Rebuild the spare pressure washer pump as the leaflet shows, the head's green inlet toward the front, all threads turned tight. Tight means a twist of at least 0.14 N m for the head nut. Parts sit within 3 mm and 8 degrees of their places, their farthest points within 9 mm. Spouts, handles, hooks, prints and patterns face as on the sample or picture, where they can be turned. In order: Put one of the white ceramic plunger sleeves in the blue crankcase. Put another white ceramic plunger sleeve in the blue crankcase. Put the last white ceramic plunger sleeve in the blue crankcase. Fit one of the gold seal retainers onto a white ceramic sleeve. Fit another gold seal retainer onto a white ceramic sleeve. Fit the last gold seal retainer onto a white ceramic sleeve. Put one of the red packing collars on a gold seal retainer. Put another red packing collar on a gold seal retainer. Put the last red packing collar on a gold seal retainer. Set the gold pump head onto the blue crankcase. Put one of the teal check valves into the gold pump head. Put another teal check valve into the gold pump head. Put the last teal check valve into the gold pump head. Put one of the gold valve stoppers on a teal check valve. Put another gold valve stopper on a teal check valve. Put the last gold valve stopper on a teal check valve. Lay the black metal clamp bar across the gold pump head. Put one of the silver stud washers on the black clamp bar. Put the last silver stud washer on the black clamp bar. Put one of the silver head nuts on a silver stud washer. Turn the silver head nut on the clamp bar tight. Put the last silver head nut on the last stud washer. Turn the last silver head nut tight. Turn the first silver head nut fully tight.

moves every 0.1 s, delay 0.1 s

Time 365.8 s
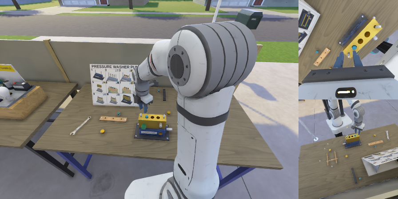C542 R489624370500600501568500427033e519518297

R454514531499487500500
R456520530500488501500
R456524529501488501500
R458528528501488501500
R459530527500488500500
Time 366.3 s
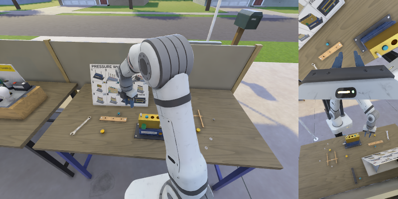C542 R464632387500600500584500445035e503530318

R461534526500489500500
R464537525501489501500
R467541522501490501500
R472544519501492501500
R479544515500494500500
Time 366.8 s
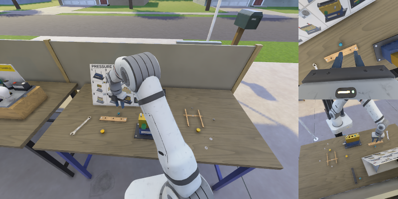C542 R448648398500600500592500461035e491543331

R486540509500496500500
R493531504
R498522501
R501511500
R501503500
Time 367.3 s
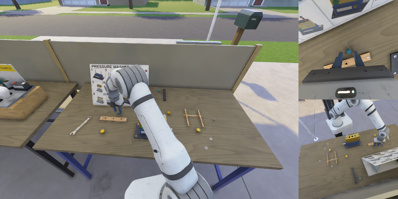C542 R441666402500600500594499466035e484556339

hold
hold
hold
R500505500
R501509499500500500477
R501509499
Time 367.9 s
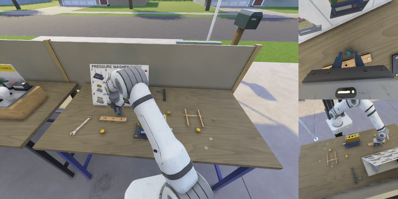C542 R441668403500600500594500466035e484556339

R500504500
hold
R500500500
R500500499500500500493
hold
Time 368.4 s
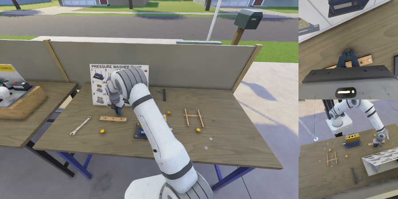C542 R441669402500600500594500466016e483557340

R500500500
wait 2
R501490499500501500500
R504478497500503500500
R514465492500509500500
R524459486500516500500
